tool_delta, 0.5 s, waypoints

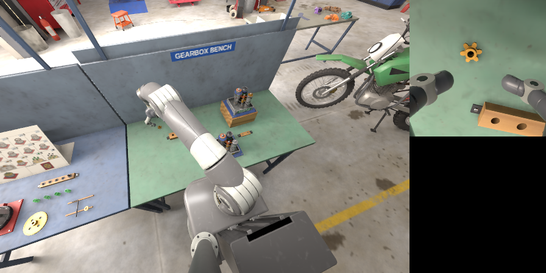R -345 823 647, 0 100 0, 84 0 55, 58, tips 0 -42 166, 30 123 159, 0 40 168, -30 123 159. Base. Head -19 58. Camera 892, 0 84 54, 100 0 0

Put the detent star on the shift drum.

R515490504500501500501t500500499i500501499m500500500r500502498 B500500499 E500500
